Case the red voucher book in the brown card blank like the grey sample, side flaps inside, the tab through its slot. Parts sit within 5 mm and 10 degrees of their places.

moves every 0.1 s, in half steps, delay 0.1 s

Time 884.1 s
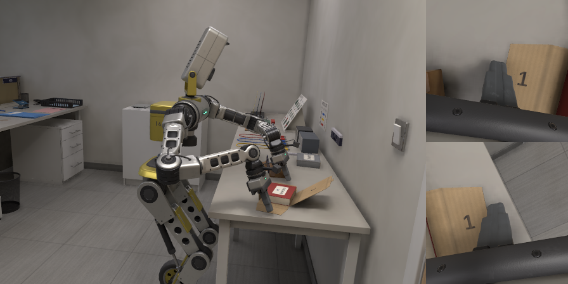C514 R559634547539591484462500407000e469595533 L593634632539590484463500407000e561586712

R502520504 L502520498
R502514504 L500512496
R502506506 L498506494
R504506510 L496506490
R504506512 L496506488
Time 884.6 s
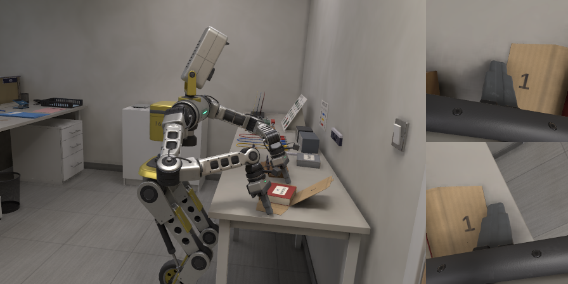C514 R559637548539590483462499408000e470597534 L593637632540590485463501407000e561587711

R504502510 L496502490
R504496508 L496496492
R504486508 L496486492
R504476508 L496476490
R504474510 L494472488
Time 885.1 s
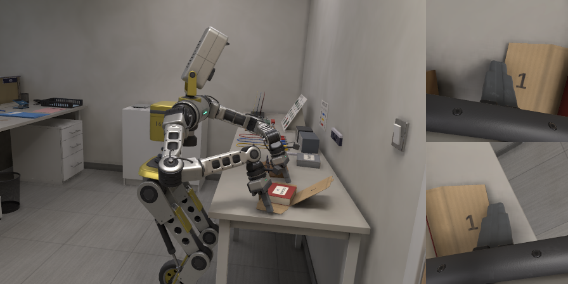C514 R559634548539591483462499408000e471597534 L593634631540591485463501407000e561586710

R504476512 L492474486
R506476514 L492476484
R506478516 L492478482
R506482514 L494482486
R500494500 L500494500
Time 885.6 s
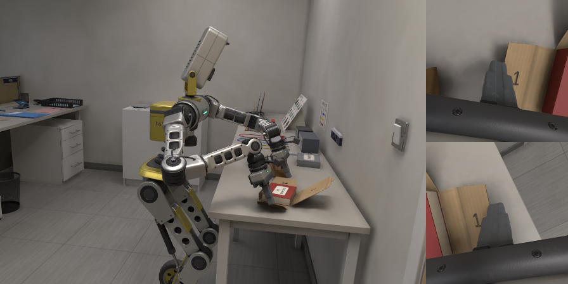C514 R560628551539591484462500408000e474596534 L592628628540591485463501407000e562583708

R494508486 L506508514
R491526480 L507526520
R492540484 L506538516
R498538492 L502538506
R500530500 L500530500
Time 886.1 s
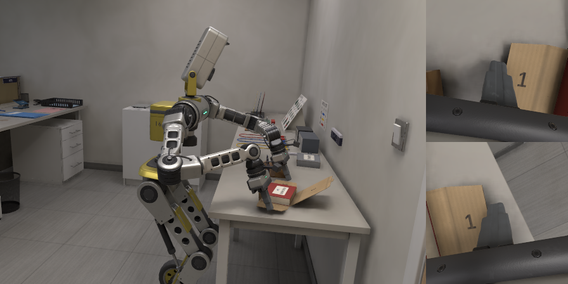C514 R559635547539591484462500407000e470596533 L593635632539591484462500407000e561587712

R502514506 L498514494
R504498510 L496498492
R504480510504500498500 L496480490496500502500
R504466510508500496500 L496466488492500504500
R508462516516500494500 L494462482484500508500
